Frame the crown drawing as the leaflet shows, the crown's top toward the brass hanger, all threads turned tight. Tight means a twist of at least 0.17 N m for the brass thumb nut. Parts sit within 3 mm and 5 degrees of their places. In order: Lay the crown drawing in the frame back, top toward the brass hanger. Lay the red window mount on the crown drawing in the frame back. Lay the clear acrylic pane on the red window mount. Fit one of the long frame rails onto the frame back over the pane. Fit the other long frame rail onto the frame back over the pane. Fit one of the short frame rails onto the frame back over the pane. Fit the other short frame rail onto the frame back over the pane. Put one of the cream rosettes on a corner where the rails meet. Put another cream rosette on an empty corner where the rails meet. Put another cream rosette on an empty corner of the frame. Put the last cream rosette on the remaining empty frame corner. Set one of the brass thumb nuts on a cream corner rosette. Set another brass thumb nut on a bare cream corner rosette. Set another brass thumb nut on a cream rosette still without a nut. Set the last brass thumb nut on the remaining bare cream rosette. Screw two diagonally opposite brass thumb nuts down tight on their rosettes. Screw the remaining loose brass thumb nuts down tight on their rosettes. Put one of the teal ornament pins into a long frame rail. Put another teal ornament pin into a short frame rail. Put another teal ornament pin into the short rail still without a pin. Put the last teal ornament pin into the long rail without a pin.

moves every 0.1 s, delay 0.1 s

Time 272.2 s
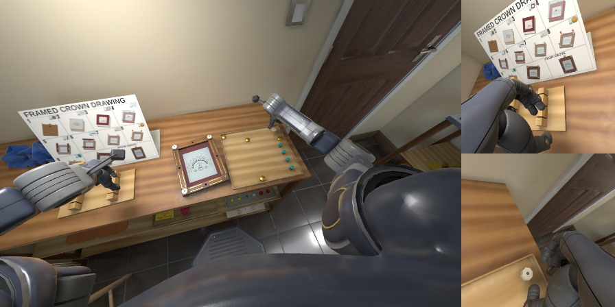C558 R558651393500600500566500575023t517521607i517573607m506543574r490540566l478539560e588597308 L408617295500600500570500428035t515478624i524429625m507428625r490460566l479461560e376550217 E487557

R500506499500505500500
R501508499
R501509499
hold
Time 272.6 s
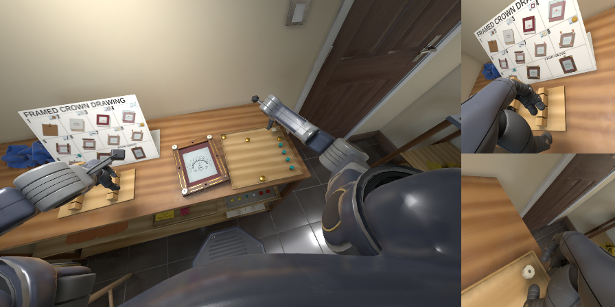C558 R558654393500600500572500569023t517521607i517573607m506543574r490540566l478539560e585598309 L408617295500600500570500428035t515478624i524429625m507428625r490460566l479461560e376550217 E487557

R500501499
hold
hold
R502491500500499500500
R503484500500497500500e507492502
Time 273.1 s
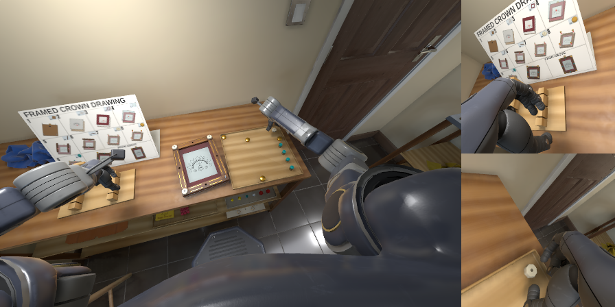C558 R558656392500600500572500570023t517521607i517573607m506543574r490540566l478539560e585599309 L408617295500600500570500428035t515478624i524429625m507428625r490460566l479461560e376550217 E487557

R504483500500497500500
R504487500500496500500
R504492502500494500500
R505497502500492500500
